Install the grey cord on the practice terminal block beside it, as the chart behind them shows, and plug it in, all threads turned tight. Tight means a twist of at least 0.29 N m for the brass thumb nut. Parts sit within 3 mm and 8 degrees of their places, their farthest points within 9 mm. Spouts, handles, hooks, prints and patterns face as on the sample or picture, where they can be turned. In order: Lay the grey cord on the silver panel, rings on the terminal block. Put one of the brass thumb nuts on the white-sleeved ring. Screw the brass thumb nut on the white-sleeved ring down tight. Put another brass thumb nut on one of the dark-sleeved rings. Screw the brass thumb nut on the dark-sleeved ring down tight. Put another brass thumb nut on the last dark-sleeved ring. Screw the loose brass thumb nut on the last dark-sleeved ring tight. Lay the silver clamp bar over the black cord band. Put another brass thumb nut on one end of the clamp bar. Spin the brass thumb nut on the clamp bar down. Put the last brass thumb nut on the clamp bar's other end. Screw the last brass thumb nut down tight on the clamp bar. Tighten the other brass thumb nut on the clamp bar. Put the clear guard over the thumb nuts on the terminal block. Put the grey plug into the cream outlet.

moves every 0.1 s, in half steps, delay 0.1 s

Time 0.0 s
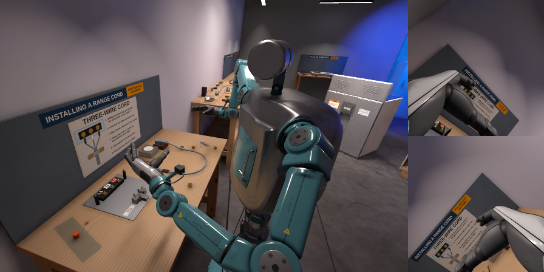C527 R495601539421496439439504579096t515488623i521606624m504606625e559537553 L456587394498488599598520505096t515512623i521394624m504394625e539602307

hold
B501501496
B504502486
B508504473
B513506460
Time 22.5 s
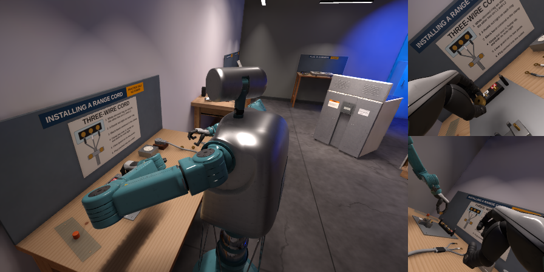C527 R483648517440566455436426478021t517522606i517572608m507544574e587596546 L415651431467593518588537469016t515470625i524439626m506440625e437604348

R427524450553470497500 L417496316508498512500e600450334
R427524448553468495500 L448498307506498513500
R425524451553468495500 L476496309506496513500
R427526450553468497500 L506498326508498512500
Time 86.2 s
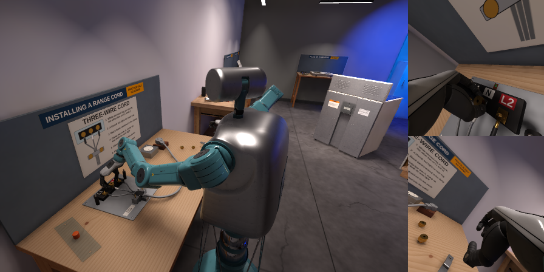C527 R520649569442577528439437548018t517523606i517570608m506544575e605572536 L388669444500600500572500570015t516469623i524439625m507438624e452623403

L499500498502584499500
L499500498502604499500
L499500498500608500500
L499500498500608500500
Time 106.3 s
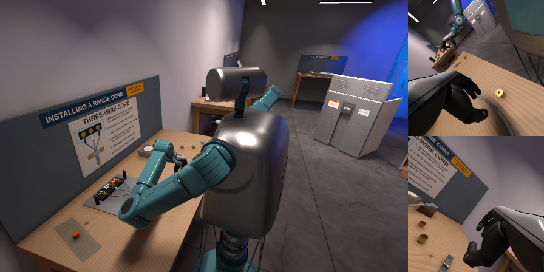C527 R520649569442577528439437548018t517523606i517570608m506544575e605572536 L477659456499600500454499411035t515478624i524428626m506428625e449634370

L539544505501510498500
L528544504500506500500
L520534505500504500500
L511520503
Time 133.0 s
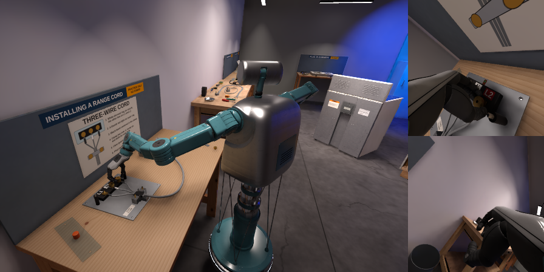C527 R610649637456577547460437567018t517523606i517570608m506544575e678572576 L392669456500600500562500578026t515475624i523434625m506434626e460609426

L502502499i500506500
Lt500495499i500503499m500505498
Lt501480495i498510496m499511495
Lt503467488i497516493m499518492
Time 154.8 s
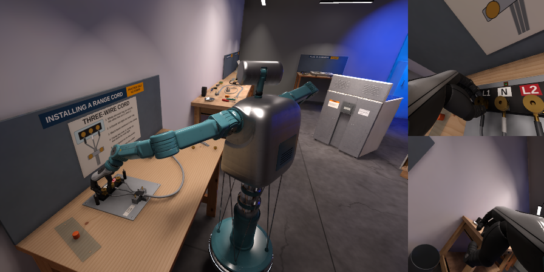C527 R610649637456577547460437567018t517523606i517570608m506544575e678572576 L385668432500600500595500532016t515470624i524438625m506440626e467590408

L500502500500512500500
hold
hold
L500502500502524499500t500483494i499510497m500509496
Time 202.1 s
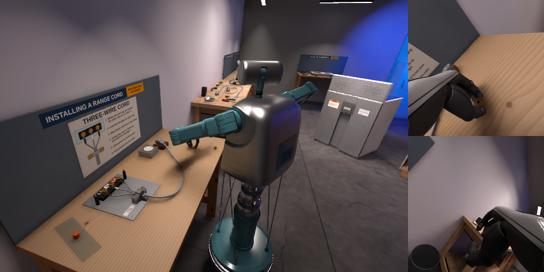C527 R610649637456577547460437567018t517523606i517570608m506544575e678572576 L486677559500600500592500461016t515471624i524440626m506439625e470621488

L495464491500494500500t502485496
L490448480500486500500e485476498
L484436465500478500500
L477430450500470500500t502484496i498510497m500506498e475464484
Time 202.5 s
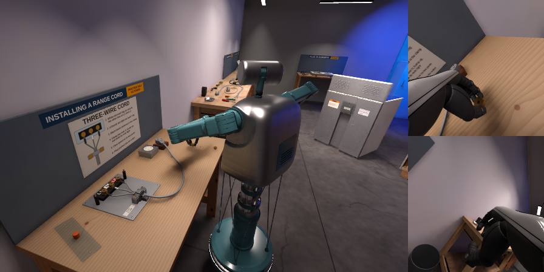C527 R610649637456577547460437567018t517523606i517570608m506544575e678572576 L485668556500600500595500467016t515471624i524440626m506440625e468618488

L470438434500464500500t502483495e469452478
L462452419498460501500e461440467
L457472408498458501500m500507497e460438455
L453488401498458501500e462442442
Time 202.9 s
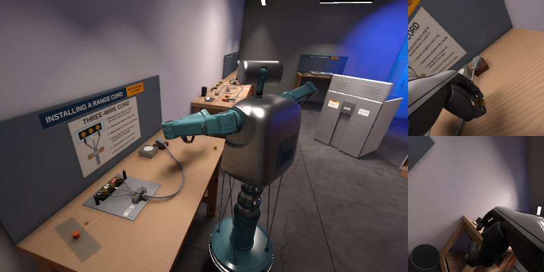C527 R610649637456577547460437567018t517523606i517570608m506544575e678572576 L478657542500600501600500493016t515471624i524440626m506439625e461609483

L452498397498458499500e467444435
L449500396498456499500e471444429
L448502399498456501500e477444428
L446502399498458501500e485458421
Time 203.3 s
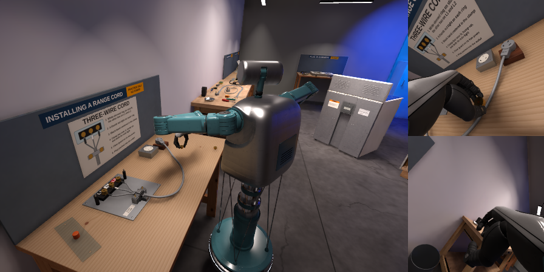C527 R610649637456577547460437567018t517523606i517570608m506544575e678572576 L468656521500600500597500524016t515471624i524440626m506439625e454597469

L446500399499458498500e493476410
L446500399499458498500e499490404
L446500399498458501500e503490403
L447500397498458501500
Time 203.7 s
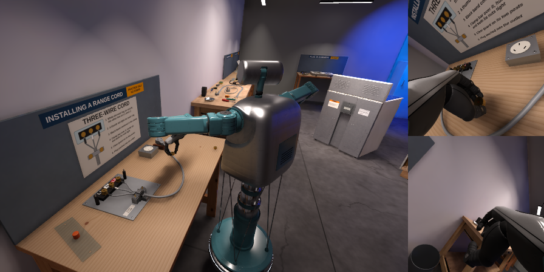C527 R610649637456577547460437567018t517523606i517570608m506544575e678572576 L456656499500600501585499552016t515471624i524440626m506439625e452591450

L450500394498458501500
L455500388500458500500
L459500387500460500500
L459500389498460501500
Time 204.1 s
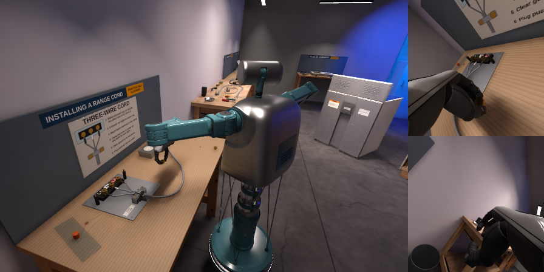C527 R610649637456577547460437567018t517523606i517570608m506544575e678572576 L446656476501600501565499576016t515471624i524440626m506439625e455589429

L458500391498458501500
L456500392498458501500
L455498394498458501500
L455500394498460501500
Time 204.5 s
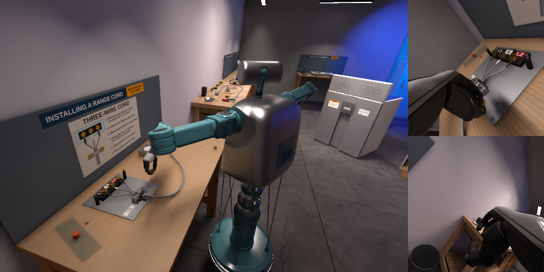C527 R610649637456577547460437567018t517523606i517570608m506544575e678572576 L436656453501600500540500592016t515471624i524440626m506439625e464588412

L456502400501462502500
L459506410501466502500
L466512425498472501500
L473520441498480501500
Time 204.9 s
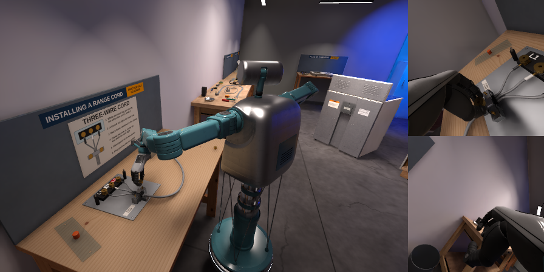C527 R610649637456577547460437567018t517523606i517570608m506544575e678572576 L427657433500600501514499599016t515471624i524440626m506439625e471587403

L480524460498488501500
L488524474500494500500
L494518487501496502500
hold
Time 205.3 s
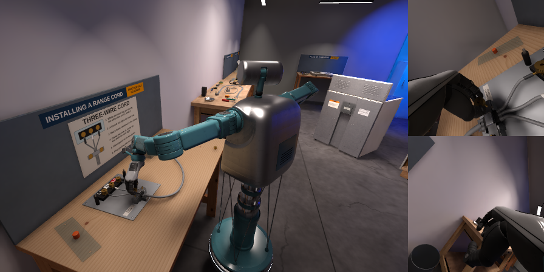C527 R610649637456577547460437567018t517523606i517570608m506544575e678572576 L424662425501600500505500600016t515471624i524440626m506439625e471587402

hold
L500498500
hold
L500500500498502501500
L502502499497502503500
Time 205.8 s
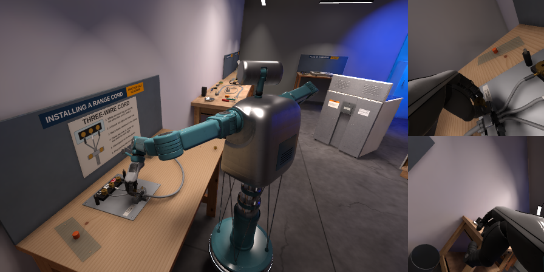C527 R610649637456577547460437567018t517523606i517570608m506544575e678572576 L423662425500600500505500600016t515471624i524440626m506439625e471587402

L504504499497502505500
L506506498497506505500
L504508499497514503500
L502508499498522501500
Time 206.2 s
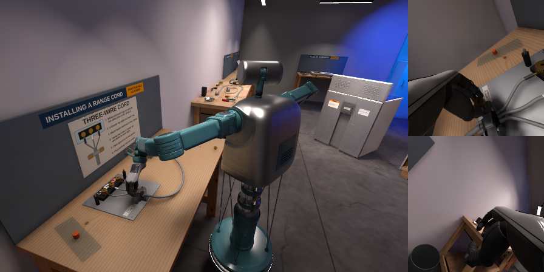C527 R610649637456577547460437567018t517523606i517570608m506544575e678572576 L424663425497600498509503600016t515471624i524440626m506439625e472587402

L501506498500528500500
L499506498501532498500
L499506498503536495500
L500506500503536495500
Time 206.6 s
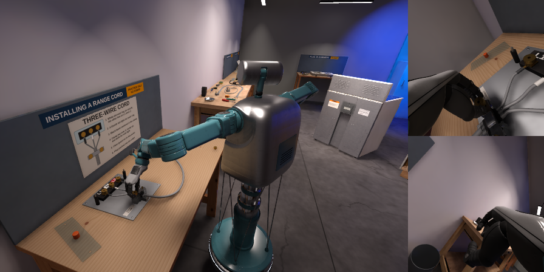C527 R610649637456577547460437567018t517523606i517570608m506544575e678572576 L424665424497600498530502595016t515471624i524440626m506439625e474586399

L500506500501532498500e518500482
L500504500501526498500
L499502498501518498500i498511496
L499502498
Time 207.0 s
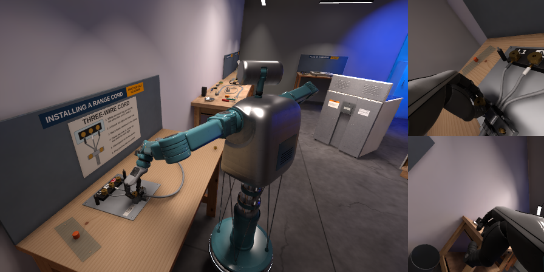C527 R610649637456577547460437567018t517523606i517570608m506544575e678572576 L424666425500600500550500587016t515471624i524440626m506440625e478586396

hold
hold
Lt500492498i499505498m500503499
L500502500500498500500t500499500i499500500m500500501
Lt500501500i500499500m500499500
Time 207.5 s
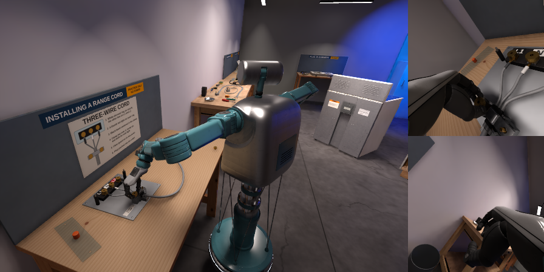C527 R610649637456577547460437567018t517523606i517570608m506544575e678572576 L424666424500600500551500586016t515471624i524440626m506440625e479585395

L500498500500496500500t500501500i500499500m500498500
L500488500t500502500i500498500m500498499
L500472500t500502500i500498500m500497500
L500458500t500508499i499489499m500492499
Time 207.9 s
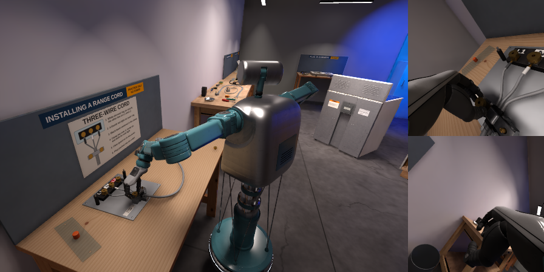C527 R610649637456577547460437567018t517523606i517570608m506544575e678572576 L424665424500600501549500587021t515474625i524438626m506437626e479585395

L500448500t500505500i500491499m500493500
L500444500t500502500m500495500
L500442500i500499500
L500444500t501498500m500499500
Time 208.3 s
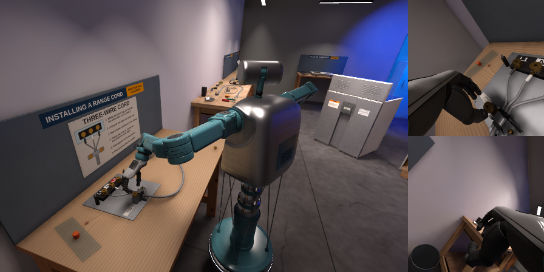C527 R610649637456577547460437567018t517523606i517570608m506544575e678572576 L424655424500600501549500587035t514479624i524429625m506430625e482584393

L500446500e510506493
L500454500
L500464500
L500480500
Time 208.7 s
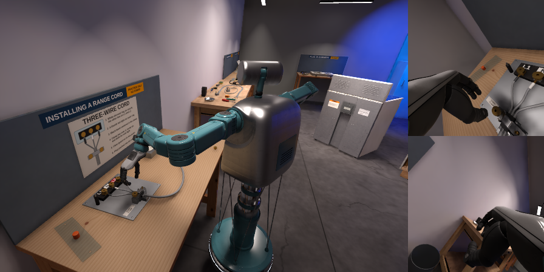C527 R610649637456577547460437567018t517523606i517570608m506544575e678572576 L424644424500600501549500587033t515477624i524429626m506429625e484585391

hold
hold
hold
hold
L498498501498502499500
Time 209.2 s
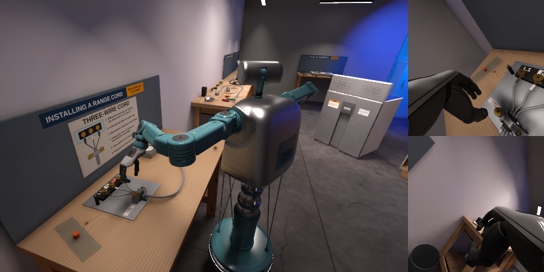C527 R610649637456577547460437567018t517523606i517570608m506544575e678572576 L424641424500600500549500587033t515477624i524429626m506429625e484585391

L496496501497504497500
L493492504497506497500
L491490505496510495500e492486507
L490488507496512493500e490484507
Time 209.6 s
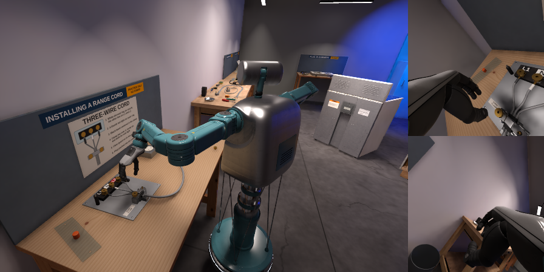C527 R610649637456577547460437567018t517523606i517570608m506544575e678572576 L423640425502600498552500585033t515477624i524429626m506429625e483585392

L489486512493514492500e483486513
L485484515493516490500e480488516
L485484519494520485500e480488516
L486484523495524483500e478490519
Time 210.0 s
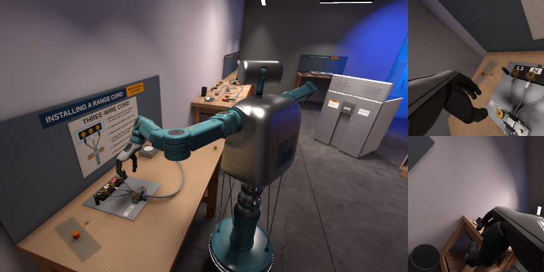C527 R610649637456577547460437567018t517523606i517570608m506544575e678572576 L421637427509599493561500579033t515477624i524429626m506429625e480581394

L487486527495526483500e477490521
L489490532494526481500e474494524
L490494538496530478500e472500527
L491498542499532475500e473504529
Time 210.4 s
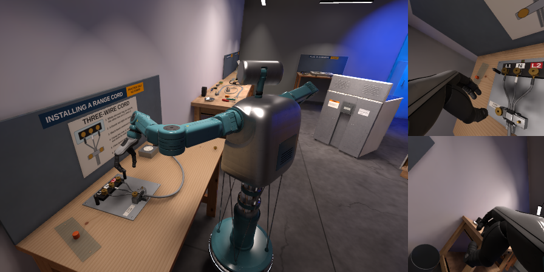C527 R610649637456577547460437567018t517523606i517570608m506544575e678572576 L419634433521597486575493566033t515477624i524429626m506429625e475580399

L493502548501534475500e475510528
L496506557503538476500e475520528
L498510565507540479500e475526528
L502514572510540485500e477528528
